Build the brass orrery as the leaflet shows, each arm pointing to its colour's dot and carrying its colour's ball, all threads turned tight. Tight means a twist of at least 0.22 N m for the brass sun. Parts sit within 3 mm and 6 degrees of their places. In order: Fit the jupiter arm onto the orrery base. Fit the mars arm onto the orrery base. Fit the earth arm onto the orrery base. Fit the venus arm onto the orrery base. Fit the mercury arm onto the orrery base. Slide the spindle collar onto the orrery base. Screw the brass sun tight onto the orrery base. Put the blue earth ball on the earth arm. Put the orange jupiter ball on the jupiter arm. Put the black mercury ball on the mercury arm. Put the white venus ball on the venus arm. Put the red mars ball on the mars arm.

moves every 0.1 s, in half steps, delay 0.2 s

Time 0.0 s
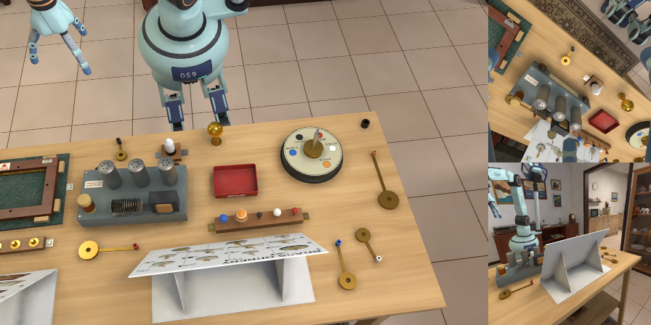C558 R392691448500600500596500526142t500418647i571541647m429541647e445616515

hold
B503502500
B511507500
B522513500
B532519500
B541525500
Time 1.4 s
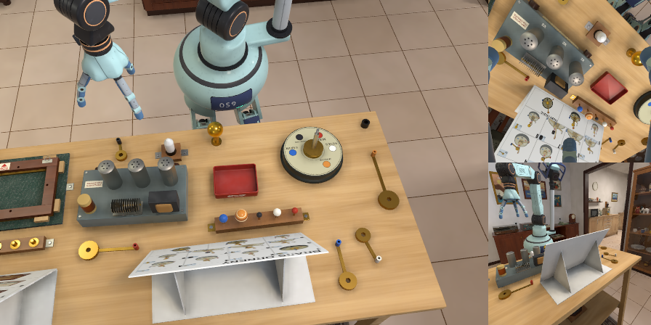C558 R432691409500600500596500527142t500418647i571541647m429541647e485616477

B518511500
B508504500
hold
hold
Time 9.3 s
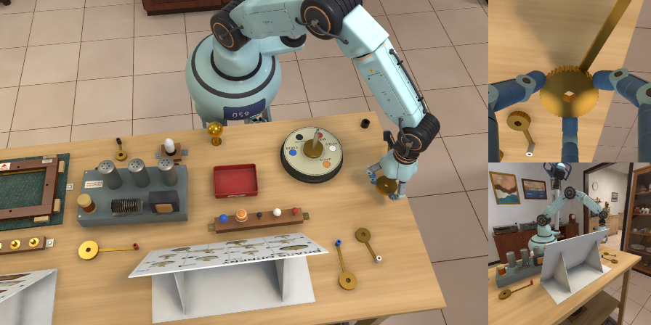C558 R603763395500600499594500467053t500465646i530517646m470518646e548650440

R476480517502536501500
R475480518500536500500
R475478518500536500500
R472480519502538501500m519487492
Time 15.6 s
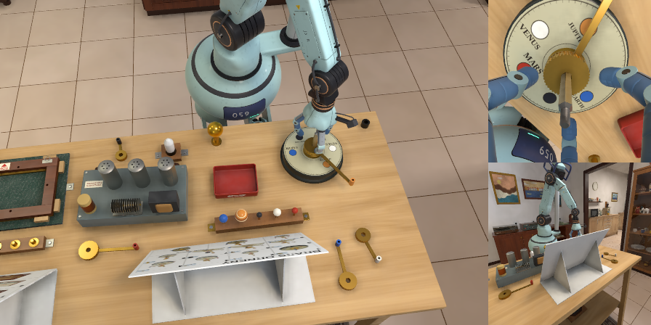C558 R554752428501600498418500443069t500457646i536521646m463521646e514620465

R432428466i500500501
R417450459502498501500
R410472456
R404490454
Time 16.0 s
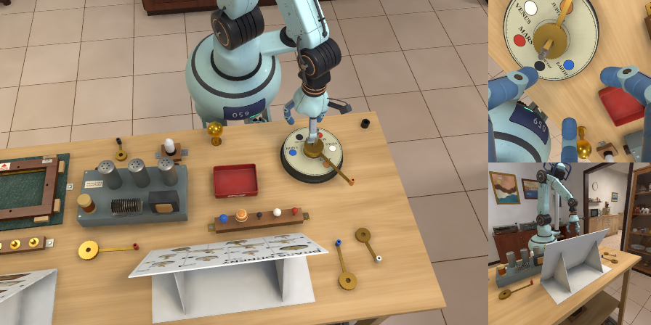C558 R543733423501600499419500442070t500457646i537521646m462521647e502615478

R401500451
R399508453499498502500
R399510453
R401510451499498504500
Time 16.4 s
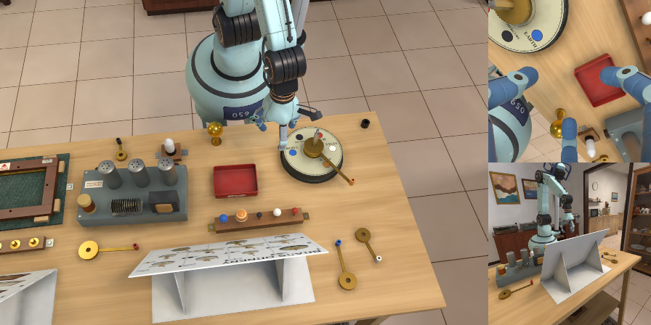C558 R520729412502600500419501441070t500457646i537521647m462521647e501615479

R399510450
R399512453
R399512453
R399510453500498503500
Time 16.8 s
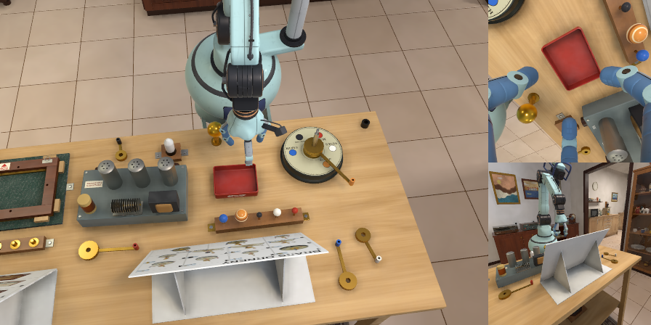C558 R498731401501600499420501440070t500457646i537521647m462521647e500617470

R399510453
R401512451
R399512453499498502500
R399512453
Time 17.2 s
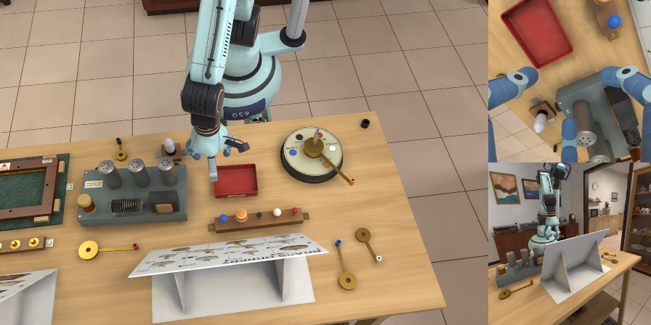C558 R477733391501600500421501439070t500457646i537521647m462521647e494621458

R399510453
R401510454
R401512454500498503500
R399512453
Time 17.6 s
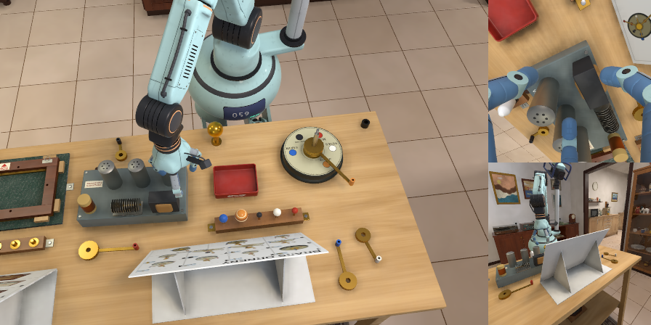C558 R455735380501600500421501439070t500457646i537521647m462521647e484627446

R401512451
R402510453499498502500
R402512455
R401518454
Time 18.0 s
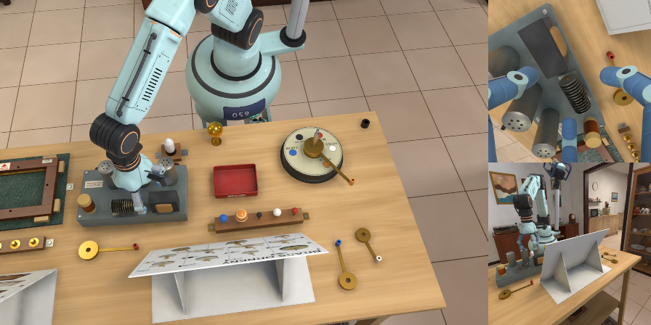C558 R434737370501600500422501438070t500457646i537521647m462521647e472638436

R404524454
R410538456499498502500
R416554458
R428572465
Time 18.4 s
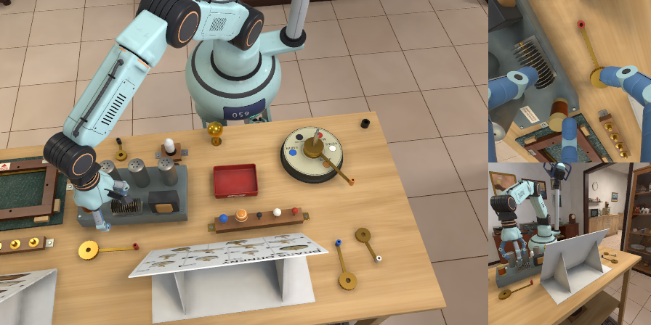C558 R413741360501600500422501437070t500457646i537521647m462521647e458655427

R443586472499498502500
R461592482
R476590488
R489570494
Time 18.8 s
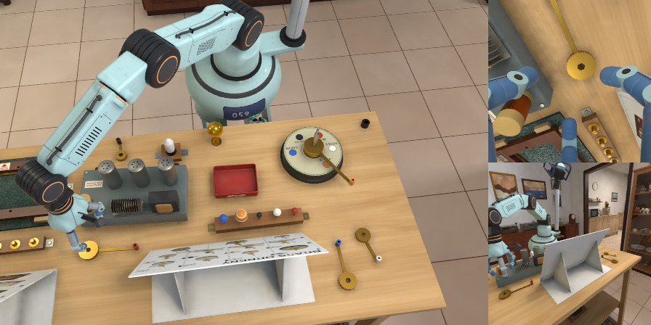C558 R399755353501600501423501436070t500457646i537521647m462521647e449673421

R497546498
R500520500
hold
hold
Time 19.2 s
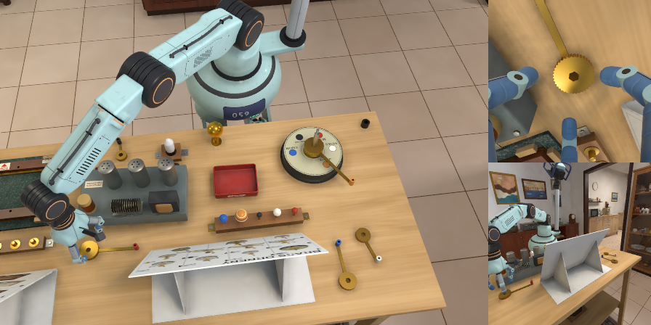C558 R396770352500600500423500436070t500457646i537521647m462521647e445684419

R501508496
R500518490t500504501i497498500m504498500
R500530490t500504500i494496499m507497499
R499536494i498499500m503499500
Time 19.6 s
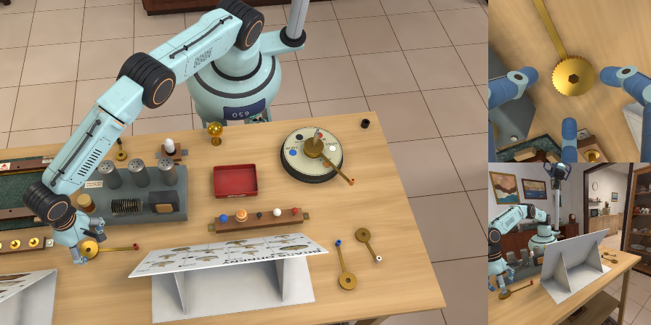C558 R396771351500600500423500436070t500457646i537521647m462521647e445685419

R500530497t500506499i492496498m508496498
R500520500t500500501i501501500m499500500
R500510500t500499500
Rm496502501
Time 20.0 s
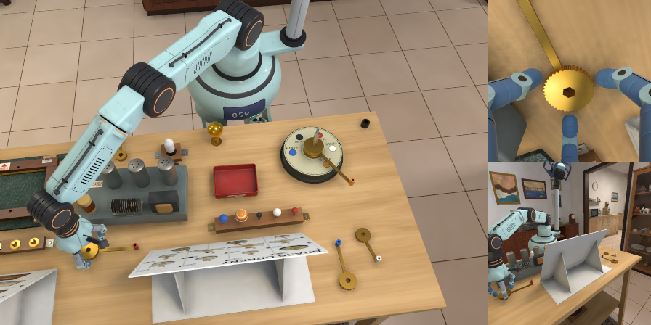C558 R396778350500600500423500436060t500461646i532519646m468519646e445691418

Rt500499500
hold
Rt500505500i495497500m505497500
R502502501t500512500i490494500m510494500
Rt500503499i496498499m504498499
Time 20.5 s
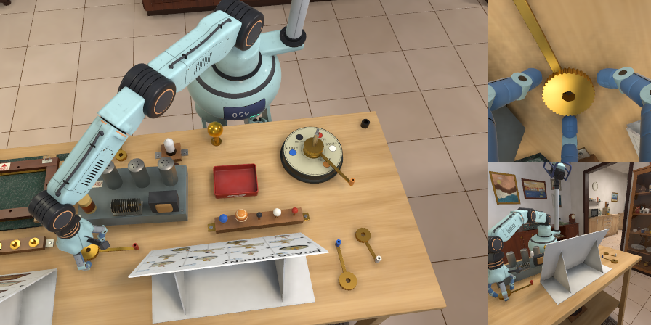C558 R396779350500600500423500436062t500460647i534520646m466519646e445692418

R503504500t500508498i490494497m511494497
Rt500513495i483490493m518490493
Rt500517494i479488491m522487491
R500500500
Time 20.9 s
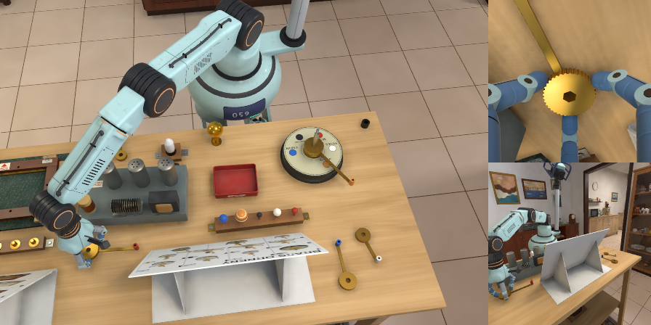C558 R396779350500600500423500436048t500468646i527516646m472516646e445691418

R500490500i481488492
R500474500t500515495
R503444500500496500500
R508416503500492500500
R517402508500488500500
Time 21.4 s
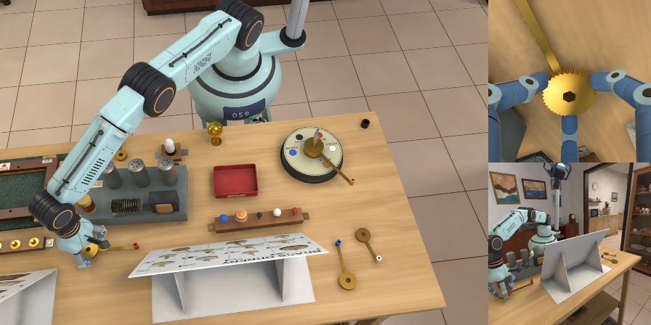C558 R396777350500600500423500436047t500468646i527515646m473516646e445690418

R526398513500484500500
R542404521501482498500
R559414529501482498500
R574430536501482498500
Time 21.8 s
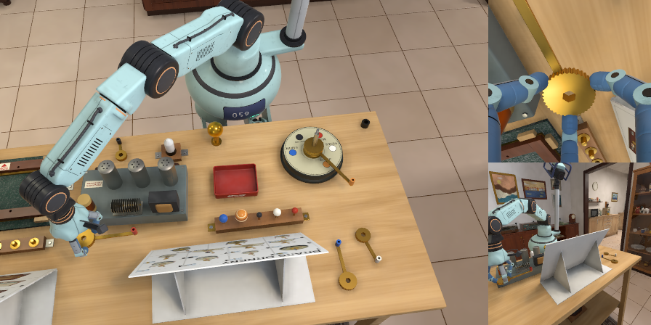C558 R401754352499600499431499428047t500468646i527515646m473516646e451668422

R586446540501482498500
R592468545501482498500
R598482547501482498500
R598488547503482500500i480490492m519488492
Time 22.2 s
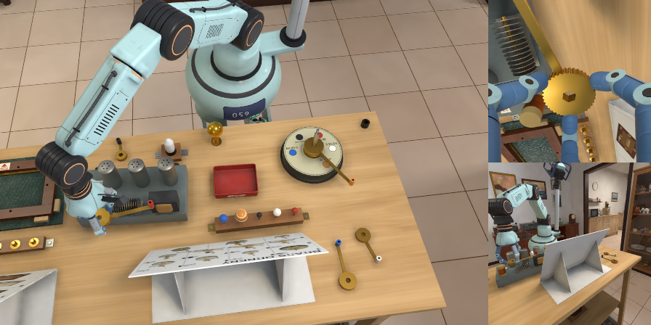C558 R415742359500600499440499420047t500468646i527515646m473516646e461651428

R599492549503482500500
R599494549501482498500
R598494547501482498500
R598494547501482498500
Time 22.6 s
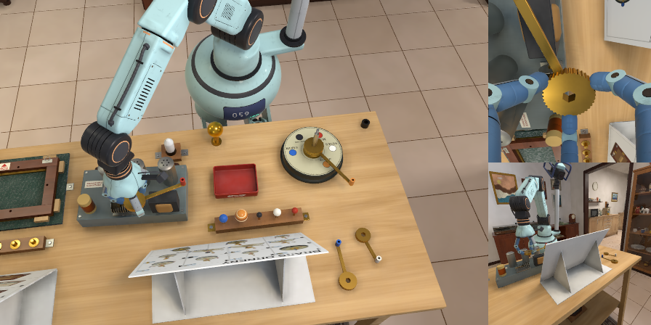C558 R439739371499600500453499412047t500468646i527515646m473515646e478633440

R599496549501482498500
R598496547501482498500
R598494547501482498500
R598494547501482498500
